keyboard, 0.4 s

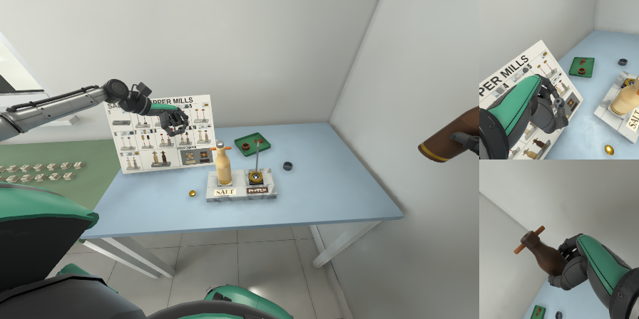R 414 178 239, -40 14 90, 91 0 41, 47, tips 15 14 124, 21 75 125, 3 75 125, -13 73 122, -28 90 109. L -223 337 495, 34 93 -16, -43 0 -90, 12, tips 18 -27 107, 18 -64 108, 6 -44 67, -10 -41 60, -21 -40 54. Base. Head 21 40. Camera 530, -2 70 72, 100 3 0

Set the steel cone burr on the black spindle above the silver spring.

R> x15 L> d68 r49 w13 q23 x12 thumb 0 -2 -1 index 0 3 -1 middle 0 -1 -2 ring -1 -1 -2 little 0 -1 -1
